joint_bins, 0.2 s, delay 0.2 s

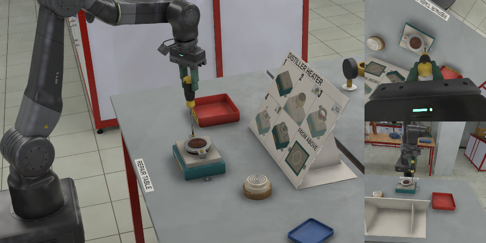R joints -22 30 72 0 77 -9, 566 131 252, 2 1 -100, -51 86 0, 31. Torso joints 421. Base. Camera 161 -1527 1007, 19 87 -46, 96 -25 -7

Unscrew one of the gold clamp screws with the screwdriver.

128 128 128 129 129 40 0 128 128 128 128
